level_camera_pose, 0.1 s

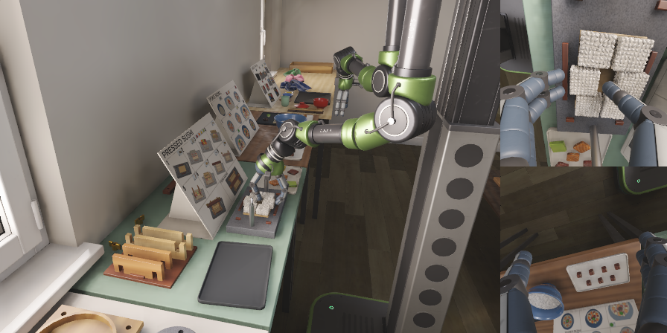R 409 419 1551, 0 100 0, -41 0 -91, 126, tips 0 -75 146, 12 74 147, -12 74 147. L 63 573 1027, 0 100 0, -97 0 23, 46, tips 0 32 146, 12 -31 147, -12 -31 147. Base. Camera 1428, 0 41 91, 100 0 0
R602605638500600500459500409126t500500500i500500500m500500500 L516643507500600500403500523046t500500500i500500500m500500500 B500500500

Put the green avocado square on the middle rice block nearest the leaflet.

L516641507
